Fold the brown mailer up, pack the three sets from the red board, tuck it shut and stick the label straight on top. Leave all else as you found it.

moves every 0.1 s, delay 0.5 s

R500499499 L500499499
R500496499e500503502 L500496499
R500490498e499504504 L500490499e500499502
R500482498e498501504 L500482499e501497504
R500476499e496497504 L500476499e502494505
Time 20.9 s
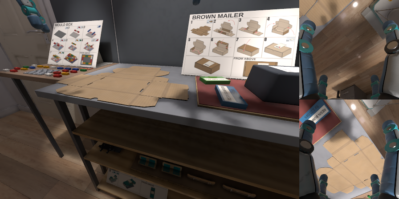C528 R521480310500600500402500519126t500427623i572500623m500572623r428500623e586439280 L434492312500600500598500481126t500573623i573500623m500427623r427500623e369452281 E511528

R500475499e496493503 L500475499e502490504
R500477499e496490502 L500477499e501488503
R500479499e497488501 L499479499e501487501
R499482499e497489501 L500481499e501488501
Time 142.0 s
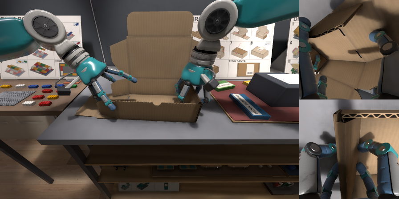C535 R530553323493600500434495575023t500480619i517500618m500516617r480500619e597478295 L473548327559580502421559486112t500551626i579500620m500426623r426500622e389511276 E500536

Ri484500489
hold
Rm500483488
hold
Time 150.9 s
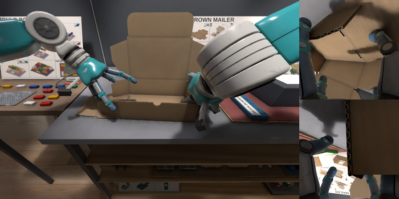C535 R538546323523567571453444568076t500458623i542500622m500547622r457500623e592483297 L473549328559580502420559486111t500550626i578500621m500426623r426500622e390511277 E500536

Ri499500500m500479500
R500516504m500478500
R500518503m500477500
R500519502m500476499
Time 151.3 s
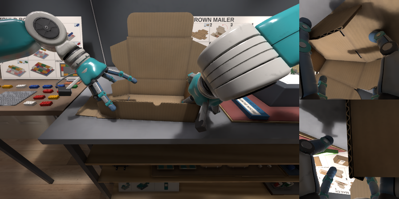C535 R538547323522566571453443568077t500458623i543500623m500548623r457500623e592483297 L473549328559580502420559487111t500550626i578500621m500426623r426500622e390511277 E500536

R500520501m500475499
R500520501m500474498
R500520501i498500499m500472498
Rm500471497
Rm500469497
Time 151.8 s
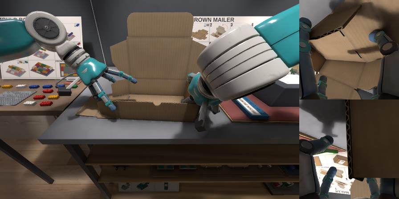C535 R538547323523566572454443568077t500458623i543500624m500549623r457500623e592483297 L473549328559580502420559487111t500550626i578500621m500426623r426500622e390511277 E500536

Rm500468496
Rm500467496
Rm500466495
R500517502i499500500m500465495
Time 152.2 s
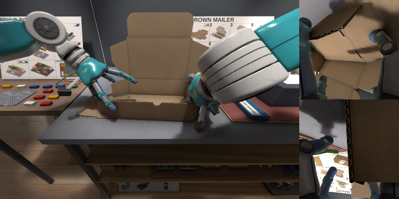C535 R538547323523565572454442567078t500458623i543500623m500549623r457500623e592484297 L473549328559580502420559487111t500550626i578500621m500426623r426500622e390511277 E500536

R500513502m500464494
R500508501m500464493
R500505501m500463493e497493502
R501502500m500464492
R501499499
R501499500494497498500i499500500
R501497504497492498500m500504501
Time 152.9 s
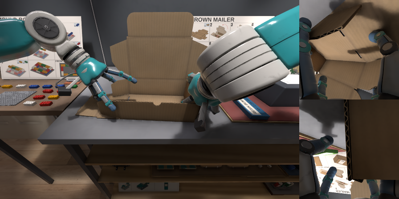C535 R538546323523566572454443568076t500458623i543500623m500547624r457500623e592483297 L473549328559581502420559486111t500550626i578500621m500426623r426500622e390511276 E500536

R501501503498491499500m500524506
R501505502i497500500m500527506
R500508501i496500500m500521503
R499510501m500519502
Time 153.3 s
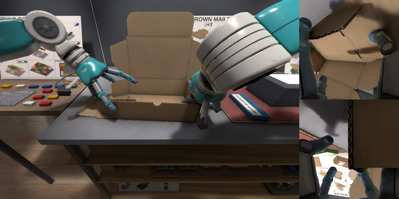C535 R538545322523570568451448570043t500458623i545500623m500514617r457500623e592480297 L473549327559581502420559486111t500550626i578500621m500426623r426500622e390511276 E500536

R499510501i495500501m500521502
Rm500523502
Ri493500500m500525502
Ri492500500m500526502
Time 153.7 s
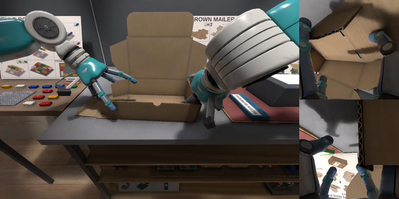C535 R538546323518570569446449567057t500458623i545500623m500528621r457500623e594479296 L473549328559581502420559486111t500550626i578500621m500426623r426500622e390511276 E500536

Ri491500500m500527501
R497507502i490500500m500529501
Rm500530500
R497503501i488500499m500531500
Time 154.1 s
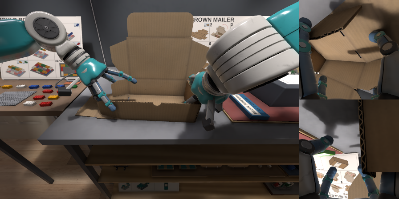C535 R539547323518570569447447567062t500458623i547500623m500533621r457500623e595480296 L473549328559581502420559486111t500550626i578500621m500426623r426500622e389511276 E500536

R497498500497499497500m500531499
R497493500498500497500i487500499m500532499
R497489500i485500498m500532498
R498490500t500496500i489500499m500535495r496500500
R499493502498495498500i488500498m500522495
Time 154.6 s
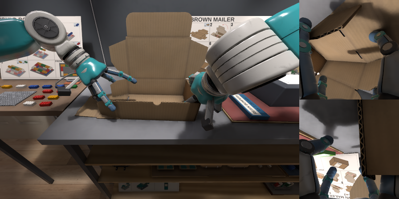C535 R539547323518570569448447567065t500458623i547500624m500536622r457500623e595480296 L473549328559581502420559486112t500551626i578500621m500426623r426500622e389511276 E500536

R502496503499495498500m500490501
Rm500479503
Ri490500499m500479503
Rm500488501
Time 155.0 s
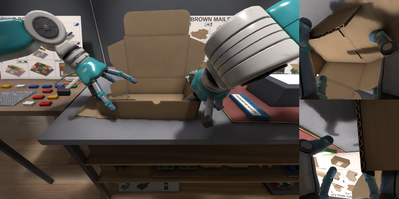C535 R538544323520570568449448568087t500457623i546500624m500558623r457500623e594479296 L473549327559581502420559486111t500550626i578500621m500426623r426500622e390511276 E500536

hold
hold
hold
R501502501e499498501
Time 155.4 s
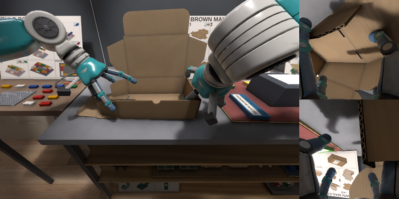C535 R538543323518571569445450566087t500454623i547500623m500555623r454500623e595477296 L473549327559581502420559486111t500550626i578500621m500426623r426500622e390511276 E500536

R502505500500501500500
R502506500
R501507500499501499500
R501508500499501499500
R500508500500501500500
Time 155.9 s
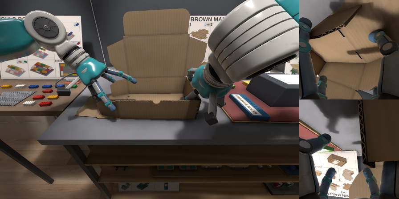C535 R538543323518571569445450566080t500454623i547500623m500547623r454500623e595477296 L473549327559581502420559486111t500550626i578500621m500426623r426500622e390511276 E500536

Ri490500499
Rm500498500
Rm500497500
Ri492500499
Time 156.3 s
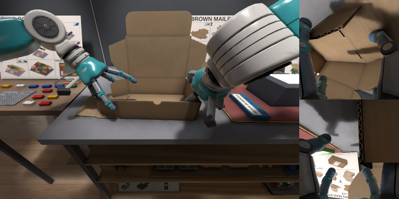C535 R538545323519570568446449567080t500454623i546500623m500547623r454500623e594479296 L473549328559581502420558486111t500550626i578500621m500426623r426500622e390511276 E500536

Rm500496501
hold
R501505500i493500500
R501508500m500495501
R501510500
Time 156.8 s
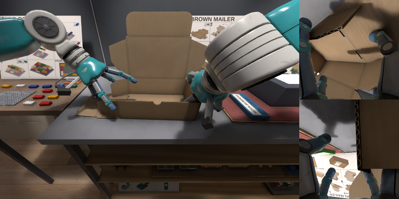C535 R538546323519569570448447567081t500454623i545500622m500548623r454500623e594480296 L473549328559581502420559486112t500551626i578500621m500426623r426500622e390511276 E500536

R501512500m500494501
R501513499496499497500i494500500m500493501
R501513499m500492501
Ri495500501
Rm500490501
Ri496500501
Rm500489501
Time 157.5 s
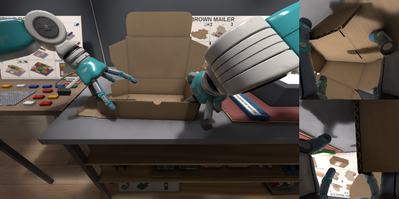C535 R538546323518568571448446566082t500454623i545500623m500550623r454500623e594481296 L473549328559581502420559486112t500551626i578500621m500426623r426500622e390511276 E500536

Ri496500500m500488501
Rm500487501
R501514500i497500500
R501516500m500486501
R501518500m500485501
R501519500i498500500m500484501
R501519500m500483501
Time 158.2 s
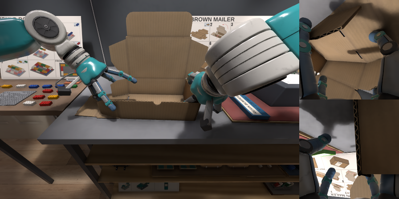C535 R538547323518569571449445566083t500454623i545500623m500550623r454500623e594481296 L473549328559581502420559486112t500551626i578500621m500426623r426500622e390511276 E500536

Rm500482501
Ri498500500m500481501
Ri499500500m500480501
Rm500479501
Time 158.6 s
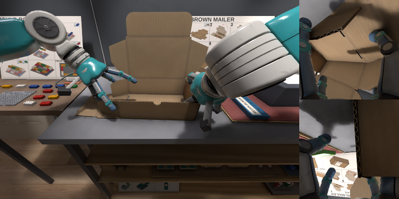C535 R538547323518568571449444566084t500454623i545500623m500551622r454500623e594482296 L473549328559581502420559486112t500551626i578500621m500426623r426500622e390511277 E500536

Rm500478501
Rm500477501
R500517500i499500500m500476500
R500512501m500475500
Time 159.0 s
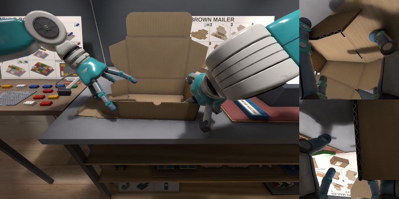C535 R538547323518567572450443565084t500454623i545500623m500551622r454500623e595482296 L473549328559581503420559486112t500551626i578500621m500426623r426500622e390511277 E500536

R500507501m500474500
R500501502i500500499m500474499
R500498502m500474498e496492502
R500497502e496492502
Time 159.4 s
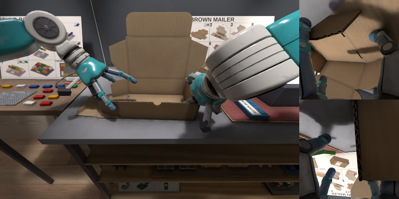C535 R538547323518567572450443565084t500454623i546500623m500551623r454500623e595482296 L473549328559581503420559486112t500551626i578500621m500426623r426500622e390511277 E500536

R500497501i499500500e496493502
R499497500m500485497e498497501
R498496501m500502500e498497501
R499496502m500516501
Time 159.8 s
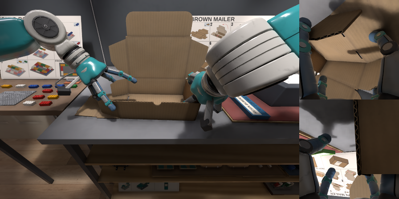C535 R538546323518569570448446566079t500454623i547500623m500546624r454500623e594480296 L473548328559581502420559486112t500550626i578500621m500426623r426500622e390511276 E500536

R499498502m500518501
Ri500500501m500514500
hold
hold
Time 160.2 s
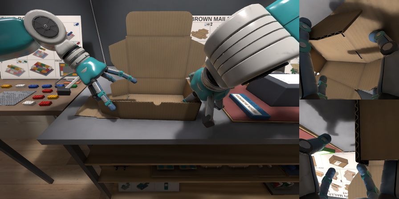C535 R538544323520570568446449567059t500454623i547500623m500526622r454500623e594478296 L473549328559581502420558486112t500551626i578500621m500426623r426500622e390511276 E500536

hold
R501501502500499500500
R503501504500498500500
R504501505500497500500
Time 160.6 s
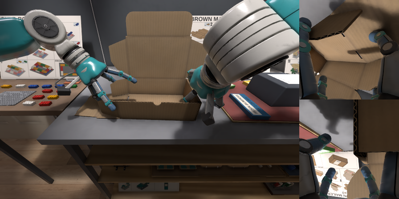C535 R538543323520571568446450568077t500454623i546500623m500544623r454500623e593477296 L473549328559581502420558486112t500551626i578500621m500426623r426500622e390511276 E500536

R504502504500497500500i499500499
R503504503
R502507502
R502509502i497500500
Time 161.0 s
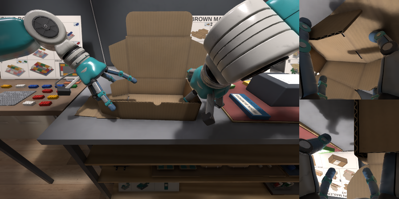C535 R538544324519570568445450567079t500454623i547500624m500546623r454500623e594477296 L473549328559581502420558486112t500550626i578500621m500426623r426500622e390511276 E500536

R502510501499500499500i496500500
hold
R501507501i495500501m500499501
Ri494500501
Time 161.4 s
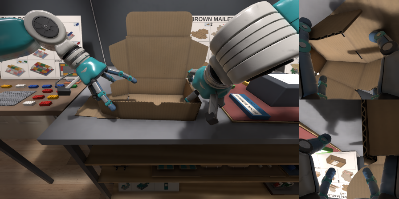C535 R539545325516570569444449565079t500454623i549500623m500546623r454500623e596477296 L473549328559581502420559486112t500550626i578500621m500426623r426500622e390511276 E500536

Rm500498501
Ri494500501
Ri494500501m500497501
Ri493500501
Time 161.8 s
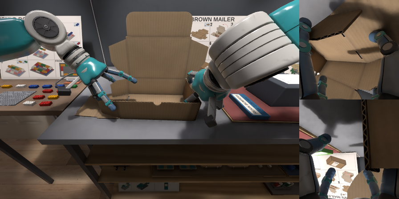C535 R539546325516570570444448565081t500454623i549500622m500548622r454500623e596478296 L473549328559581502420559486112t500551626i578500621m500426623r426500622e390511276 E500536

R502508501
R502510501
R502511501i492500500m500496501
R502513501m500495502
R501514500
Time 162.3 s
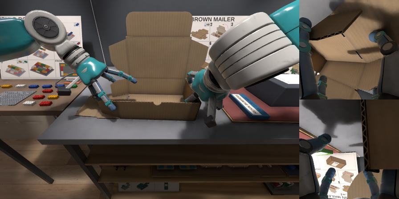C535 R539546325516570570444448565081t500454623i548500623m500548623r454500623e596478296 L473549328559581502420559486112t500551626i578500621m500426623r426500622e390511276 E500536

R501515500i492500500m500494502
R501515501i492500500m500493502
Ri492500500m500491501
Rm500488501
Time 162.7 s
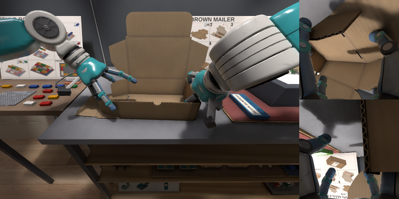C535 R539546325515569571445446564082t500454623i548500623m500549623r454500623e596479296 L473549328559581502420559486112t500551626i578500621m500426623r426500622e390511276 E500536

Rm500486501
Rm500484501
Rm500483501
Ri494500500m500482500
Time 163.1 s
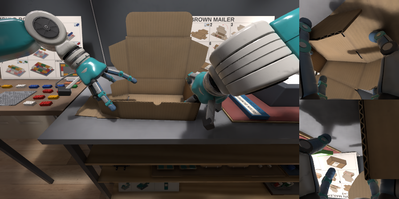C535 R538548325515569571445445564086t500454623i546500623m500554623r454500623e596481296 L473549328559581502420559486111t500550626i577500621m500426623r426500622e390511276 E500536

Rm500480500
R503509501m500479500 L498515499
R502502503496499496500m500478500 L495508500
R500493505496499497500t500503500i497500500m500491501r503500500 L490499501t500521497i493500503m500503501r504500502
R496484503495503498500t500507499i489500499m500489500r510500499e494486504 L480490501t500517498i488500504m500509503r510500503
R493479499495506500500m500494500e491484505 L474483498t500510499i485500505m500512504r513500504
R494480496492503504500t500508499i487500498m500493499r512500499e503486500 L480475488499498500500t500498500i487500503m500512503r511500502
R498486495488498508500t500509499i488500498m500491498r512500498 L492471479499497502500t500494501i490500502m500510502r510500502
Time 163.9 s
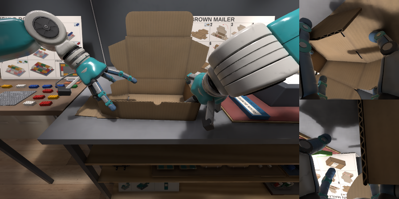C535 R538548325515569571445446563085t500454623i546500623m500553623r454500623e596480295 L473549328559581502420559486112t500551626i577500621m500426623r426500622e389511276 E500536

R502491497486494510500t500501501i500500501m500497500r501500501 L508478484497494505500t500494501i492500501m500508501r508500501
R502494498487492510500t500504500i494500500m500492499r506500500 L519488494496490509500t500494501i491500501m500508501r509500501
R502495499487492511500t500499501i505500502m500500501r495500502 L524494500495489511500t500500497i504500496m500496496r496500496
R502495498487492511500i504500501r496500501 L525495501495488512500t500494497i500500496m500499496r500500496
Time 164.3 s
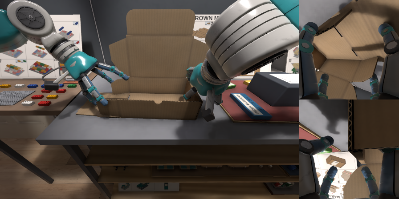C536 R537541324517573566447450569068t500460622i537500622m500542623r462500622e596474295 L465543326560580501421559484119t500567625i565500625m500435626r436500626e383507272 E500536

R502495498488491511500 L525495501495488512500t500492498i499500497m500501497r501500497
R503495499488491511500m500501500 L525494502496488511500t500489499i492500499m500507499r508500499
R504495499488492511500 L525495502495488511500t500490500i489500500m500510500r511500500
R504495499488493512500 L525495502495488511500t500492500i488500500m500511500r512500500
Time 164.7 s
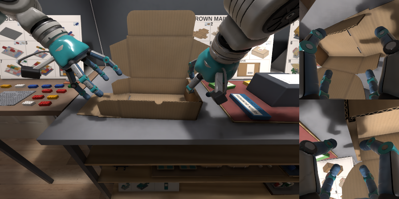C536 R536538323501586551447457573055t500466623i531500622m500534622r469500622e607469291 L469535321551586504418550473101t500559626i554500627m500445627r446500627e386502278 E500536

R504495499489494514500 L525495502495488512500i495500500m500511500r505500500
R505495500491494515500t500501500i499500500m500499500r501500500 L525496502495488512500t500496500i495500500m500504500r505500500
R506495500492495515500t500504499i493500499m500493499r507500499e516504486 L525500502496488512500t500499500i498500500m500502500r502500500
R506495500493497516500t500501500i499500500m500499500r501500500e515506486 L523506503496489512500t500491499i479500496m500520496r521500496
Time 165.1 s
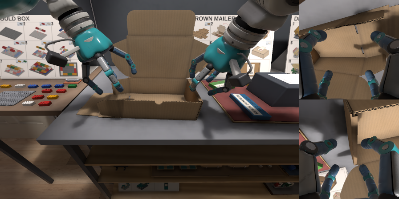C536 R537536322481592533444462574057t500465623i535500623m500536623r465500623e616467285 L479534323535594505417533455089t500550623i552500623m500447624r449500623e399498288 E500536

R507494500495499517500e516509484 L518521504498493511500t500498500i498500500m500502500r502500500
R509495501496501518500 L513535504499497510500m500498500
R509494502498503518500 L507536502500499506500
R509495502500504518500 L503530501
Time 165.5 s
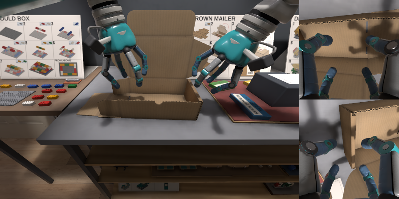C536 R538534322460590516445462575056t500465623i535500623m500535623r465500623e622468279 L489532324517599502422515439072t500543623i543500623m500457624r457500623e417493295 E500536

R509495501502506517500 L500527500501500501500
R509495502502507517500 L499524500
R509495502502507517500 L500518499500500500500
R509496502502507517500 L500512500
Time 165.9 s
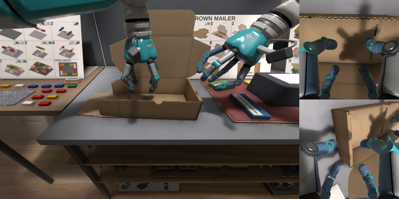C536 R541532323438578510456455578054t500466623i534500623m500534623r466500623e629473272 L496543325501600499427500432065t500540623i538500623m500462623r462500623e429495296 E500536

R509496502502507517500 L500509499
R509496503501507517500 L500511499
R509496505501507517500 L500512499
R509496508501507517500t500497500i503500500m500503500r497500500
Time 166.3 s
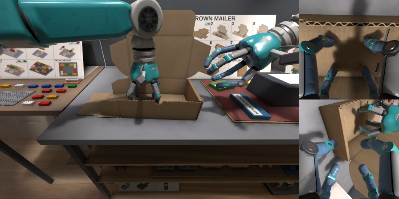C536 R545530324422560517476445580055t500466623i534500623m500534623r466500623e635480263 L496555326499600500427500431067t500540623i540500623m500460623r460500623e431500294 E500536

R510497513500508516500e495535484
R512498520498509515500e490536489 Lr499500501
R515499533495509511500e484531501 Lm500499501
R515500541493508506500e481523513
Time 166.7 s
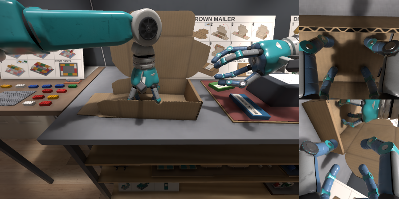C535 R548527326412538527499440580055t500466623i534500623m500534623r466500623e638492254 L496556326500600500427500431067t500540623i540500623m500460623r460500623e431501294 E500536

R509500529495505503500
R503500511
R501499502500501500500 Li501500502
hold
